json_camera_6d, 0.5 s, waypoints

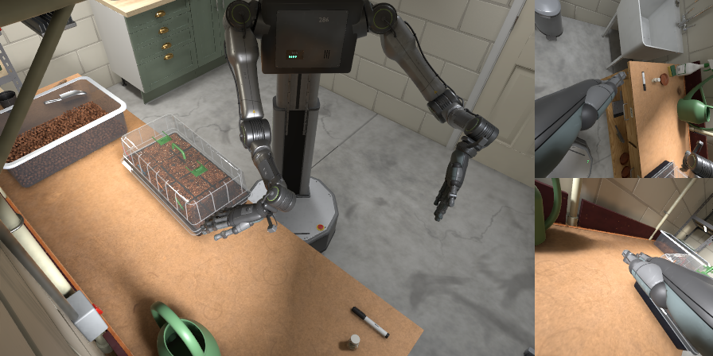R -104 216 1326, -15 74 65, -98 -18 -2, 35, tips 66 123 88, 32 170 115, 5 182 121, -21 172 116, -47 146 102. L 508 26 1237, -95 29 13, -31 -94 -14, 32, tips 67 -124 89, 31 -166 121, 5 -181 124, -21 -172 116, -48 -146 102. Camera 2075, 1 -69 -73
{"right": {"position": [-0.104, 0.216, 1.326], "rotation": [-0.099, 0.644, -0.758, -0.983, -0.180, -0.024], "gripper": 0.035, "thumb": [0.066, 0.123, 0.088], "index": [0.032, 0.170, 0.115], "middle": [0.005, 0.182, 0.121], "ring": [-0.021, 0.172, 0.116], "little": [-0.047, 0.146, 0.102]}, "left": {"position": [0.508, 0.026, 1.237], "rotation": [-0.086, 0.170, -0.982, -0.312, -0.940, -0.136], "gripper": 0.032, "thumb": [0.067, -0.124, 0.089], "index": [0.031, -0.166, 0.121], "middle": [0.005, -0.181, 0.124], "ring": [-0.021, -0.172, 0.116], "little": [-0.048, -0.146, 0.102]}}

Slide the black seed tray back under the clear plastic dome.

{"right": {"position": [-0.043, 0.237, 1.427], "rotation": [-0.297, 0.558, -0.775, -0.935, -0.333, 0.119], "gripper": 0.035, "thumb": [0.066, 0.123, 0.089], "index": [0.032, 0.170, 0.115], "middle": [0.005, 0.182, 0.121], "ring": [-0.021, 0.172, 0.116], "little": [-0.047, 0.146, 0.101]}, "left": {"position": [0.508, 0.026, 1.237], "rotation": [-0.088, 0.171, -0.981, -0.313, -0.940, -0.135], "gripper": 0.032, "thumb": [0.066, -0.124, 0.089], "index": [0.032, -0.169, 0.117], "middle": [0.005, -0.183, 0.120], "ring": [-0.021, -0.172, 0.116], "little": [-0.048, -0.146, 0.102]}}
